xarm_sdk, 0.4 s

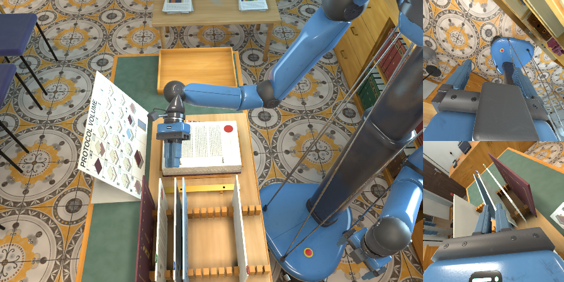R 614 -196 265, 45 78 -44, 68 -62 -40, 15. L 269 281 167, 0 0 -100, 0 -100 0, 94. Base. Camera 743 282 1105, -27 -49 -83, -88 48 1
right.set_servo_cartesian([614.1, -196.4, 264.6, -138.0, -53.3, 11.6])
right.set_gripper_position(132)
left.set_servo_cartesian([269.4, 281.2, 166.7, 180.0, -0.1, 0.0])
left.set_gripper_position(850)
base.move(0.0, 0.0, 0.0)

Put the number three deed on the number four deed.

right.set_servo_cartesian([665.4, -136.6, 283.1, -161.2, -53.2, 40.4])
base.move(0.0, -0.1, 0.0)
